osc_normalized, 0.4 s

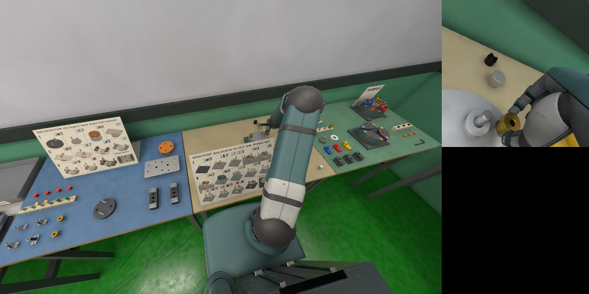R 615 -281 95, 0 0 -100, 88 -47 0, 10, tips 8 30 124, 16 65 126, 7 44 70. Base. Camera 13 158 818, 59 -12 -80, -20 -98 0

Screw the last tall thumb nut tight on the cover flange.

[0.000, 0.000, 0.000, 0.000, 0.000, 0.000, 0.62, -0.066, -0.077, 0.017, 0.041, 0.075, 0.017, 0.000, 0.000, 0.000, 0.000, 0.000, 0.000]
